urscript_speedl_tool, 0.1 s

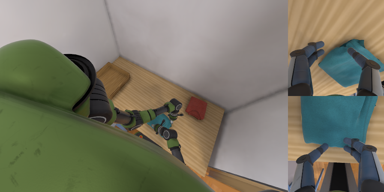R 122 922 141, 4 98 18, 87 5 -48, 38, tips 0 -28 145, 12 27 146, -12 27 147. L 254 920 247, 9 98 17, -5 17 -98, 59, tips 0 39 145, 12 -38 146, -12 -38 147. Base. Camera 991, 0 89 45, 100 0 0

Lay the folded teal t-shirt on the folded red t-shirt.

speedl(in_tool([0.014, -0.054, 0.011, 0.00, 0.00, 0.00]), a=5) # right
rq_move(178) # right
set_thumb([0.000, 0.000, 0.000]) # right
set_index([0.000, 0.000, 0.000]) # right
set_middle([0.000, 0.000, 0.000]) # right
speedl(in_tool([-0.025, -0.023, 0.015, 0.09, 0.03, 0.68]), a=5) # left
rq_move(134) # left
set_thumb([0.000, 0.000, 0.000]) # left
set_index([0.000, 0.000, 0.000]) # left
set_middle([0.000, 0.000, 0.000]) # left
set_base([0.000, 0.000, 0.00])
